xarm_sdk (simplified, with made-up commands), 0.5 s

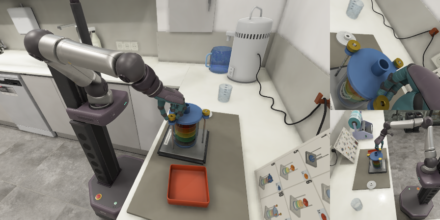R 540 -174 208, 2 2 -100, 77 64 2, 21, tips 15 27 124, 24 63 126, 6 64 125, -10 43 56, -22 42 51. Base. Camera 689 -626 567, -29 76 -57, 94 33 -5
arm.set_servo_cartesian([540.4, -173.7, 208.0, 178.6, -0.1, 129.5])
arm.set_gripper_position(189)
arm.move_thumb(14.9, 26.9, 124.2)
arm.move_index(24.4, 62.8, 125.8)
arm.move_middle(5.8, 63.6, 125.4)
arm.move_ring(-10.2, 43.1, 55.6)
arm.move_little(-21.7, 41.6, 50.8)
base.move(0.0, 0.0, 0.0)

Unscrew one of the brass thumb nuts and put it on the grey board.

arm.set_servo_cartesian([541.0, -174.4, 228.8, 178.7, -0.1, 129.2])
arm.set_gripper_position(54)
arm.move_thumb(15.3, 36.1, 122.2)
arm.move_index(23.3, 56.7, 124.2)
arm.move_middle(5.7, 59.2, 123.9)
arm.move_ring(-10.4, 42.7, 55.6)
arm.move_little(-21.2, 41.1, 51.3)
base.move(0.2, 0.0, 0.0)
